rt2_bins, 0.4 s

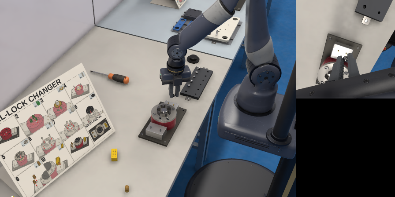R 363 113 97, 0 -1 -100, -82 -58 1, 12. Base. Camera 4 1190 1069, 30 -69 -66, -91 -40 0

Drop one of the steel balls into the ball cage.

0 134 193 133 128 129 158 234 128 128 128
